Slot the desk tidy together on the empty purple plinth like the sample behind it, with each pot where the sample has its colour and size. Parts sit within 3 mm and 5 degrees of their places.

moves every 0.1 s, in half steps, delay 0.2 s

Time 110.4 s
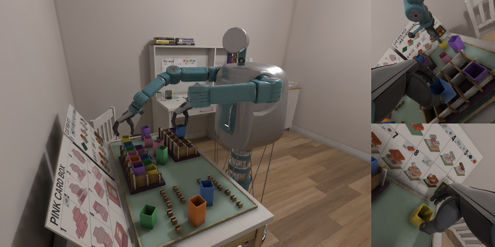C521 R415619509500600500402500479062t515508625i524585626m507585626e481543568 L495605511502600496590500543039t515482624i524427625m507428625e516548452

L500536500e509552499
L500540500e511552498
L502540499e512552499
L502534499e512544499
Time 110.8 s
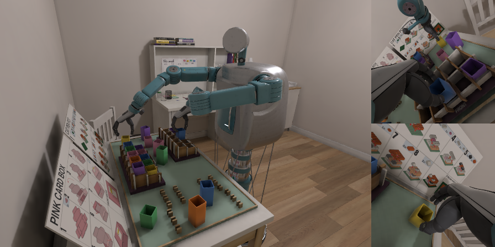C521 R415618509500600500402500479062t515508625i524585626m507585626e482543568 L495612511502600496590500543039t515482624i524427625m507428625e517555452

L500526500e510532501
L500514500
L500506500
hold
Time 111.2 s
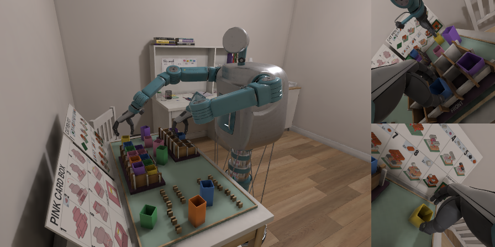C521 R415618509500600500402500479062t515508625i524585626m507585626e482542568 L495618511502600496590500543039t515482624i524427625m507428625e520564451

hold
R500512500t500503500i500498500m500497500 L500498500t501494499i500502500m499504499
R500524500t500505500i500495500m500495500 Lt500498500i500501500m500501500e503512501
R502528499500502500500m500495500 L500498500t500501500i500499500m500499500
R502522499t500504500i500495500m500494500 L500496500t500501500i500499500m500499500
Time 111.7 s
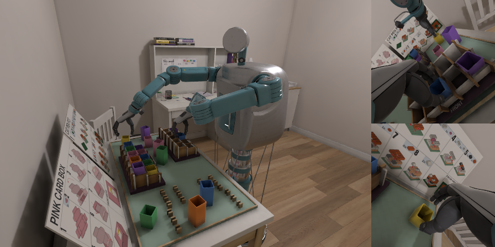C521 R415619509500600500402500479061t515508625i524585626m507585626e482543567 L495619511502600496590500543040t515482624i524427625m507428625e520565451

Rt500504500i500495500m500494500 L500484500t500502500i500498500m500498500e501504502
Rt500504500i500495500m500494500 L501472494499502498500t500502500i500497500m500497500e501500494
R500500500t500504500i500495500m500494500 L508466468500514500500t500505500i500494500m500493500
Rt500504500i500494500m500494500 L515466437500528500500t500509500i500490500m500489500
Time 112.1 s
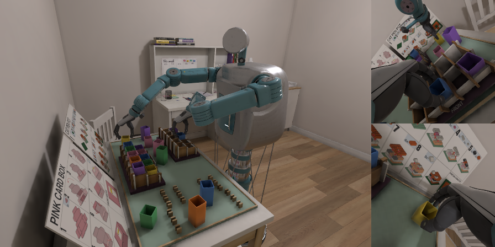C521 R415624509500600500402500480049t515514625i524578626m507577626e482546566 L495617511502600496590500543043t515484624i524426625m507426626e520567451

Rt500504500i500494500m500494500 L523474405500544500500t500506500
Rt500499500i500494500m500500499 L527482386502554499500e558458336
Rt500504500i500499500m500498499 L531488378502558499500i499498500e589452327
R500498500t500509498i499498499m499496498 L533490377502558499500e621452332
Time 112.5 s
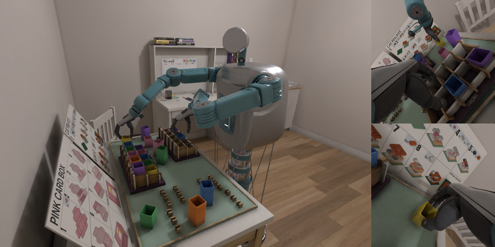C521 R415624509500600499402500480041t515516625i524572626m507571626e482546566 L497611499501600495597500525060t515491625i524416625m507416626e523563435

R500482500t501511498 L532492375502558499500e653454347
R502460499t501510499i499496499m500494499 L532494375502558499500e672454375
R508432497i500495499 L532496380502556499500
R516416499502498499500 L530496383502554499500
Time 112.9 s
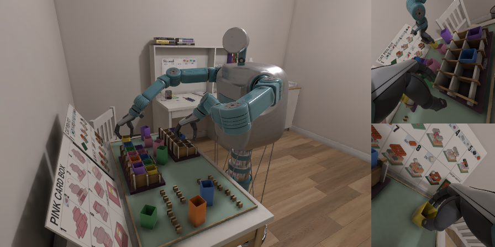C521 R415623509500600500402500480040t515517624i524572625m506571625e482545567 L504608474499600497599500483063t515492625i524414625m507414625e547553400

R539424493502496499500 L526496391502550499500
R568446486500494500500 L521496399502548499500
R586462481500492500500 L522496403500546500500
R592472479500492500500 L522496403500546500500
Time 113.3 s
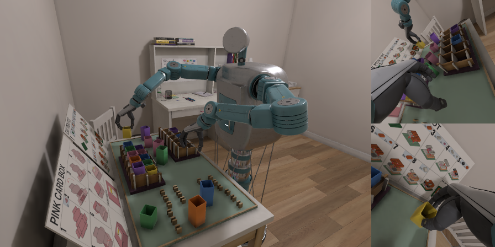C521 R419607508500600500402500479039t515517625i524571625m507571626e482535572 L510608449499600498585500447063t515492625i523414625m507414625e580545385

R595480477502492499500e508462512 L524498402499548498500
R606486475501492497500e507468503 L526500396501554497500
R616488472501492497500e507470493 L530502386501558497500
R623490471499490498500e504476488 L530504386502558499500
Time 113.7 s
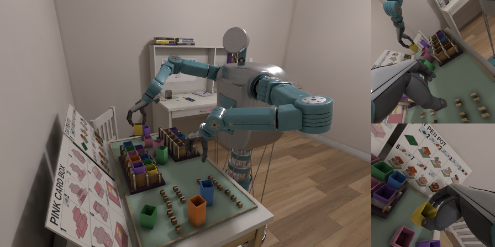C521 R438601504499600500404499473039t515517625i524571625m507571626e483526577 L515607429499600499563500422063t515492625i523414625m507414625e594544385

R625490471500490500500e505478479 L529508392502554499500
R624494472502490499500e506480469 L522516418499542498500
R623496471502490499500e505488458 L513524448498528497500
R623500471501490497500e509488446 L505522475498514497500
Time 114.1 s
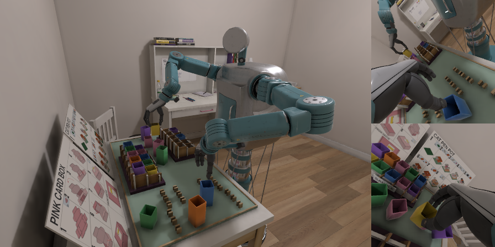C521 R463598498499600500406499467039t515517625i524571625m507571626e484521574 L521608405499600501528501404063t515492625i523414625m507414625e593544385

R623502471501488497500 L502510492
R619508473500490500500
R611518476500490500500
R579528481
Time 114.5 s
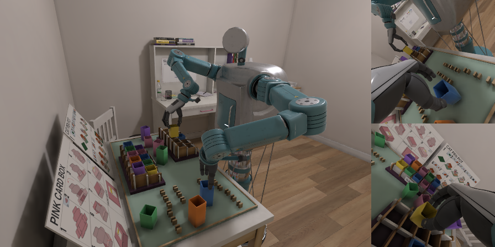C521 R489598492500600500408500460039t515517625i524571625m507571626e486518564 L523611398500600501515501401063t515492625i523414625m507414625e589545385

R544536490501496497500e508520458
R518528498
hold
R500502500
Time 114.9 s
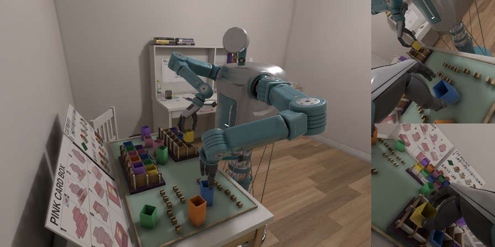C521 R506603488500600500411500455039t515517625i524571625m507571626e488522551 L523611398500600500515500401063t515492625i523414625m507414625e589545385

hold
hold
R496500498502498503500
R495502496505496504500
hold
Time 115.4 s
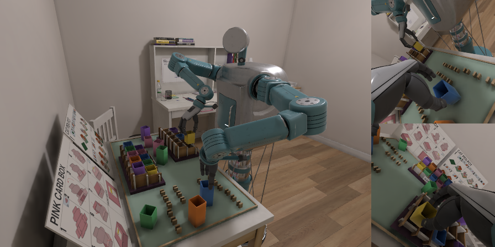C521 R507605488501600500411501455039t515517625i524571625m507571626e488523550 L523611398500600500516500401063t515492625i523414625m507414625e589545385

R499504498
R500510500
R500520500
R500530500
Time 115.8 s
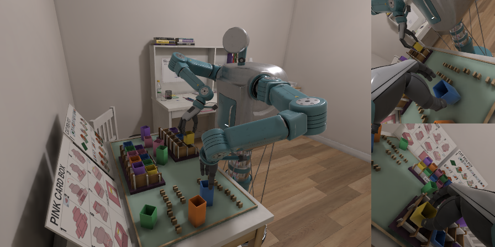C521 R506605488499600502412500453039t515517625i524571625m507571626e489523549 L523611398500600500516500401063t515492625i523414625m507414625e589545385

R500538500e494538494
R500540500e490554499
R500538500e489560505
R500534500e492552506
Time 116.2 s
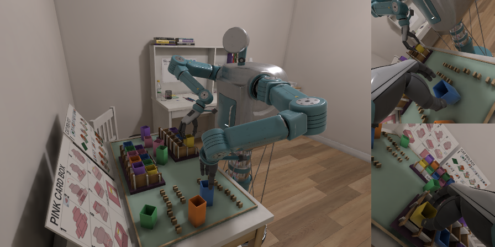C521 R506611488499600502412500453039t515517625i524571625m507571626e488528548 L523611398500600500516500401063t515492625i523414625m507414625e589545385

R500526500e494540506
R500516500
hold
hold
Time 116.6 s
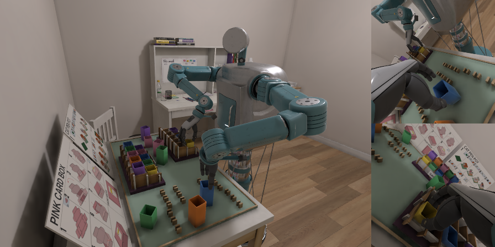C521 R506618488499600502412500453039t515517625i524571625m507571626e486539549 L523611398500600500516500401063t515492625i523414625m507414625e589545385

R501500502
hold
Rt500505500i500498500m500497500 L500508500t500495500i500505500m500505500
R500498500t500499500i500499500m500499500 L500520500
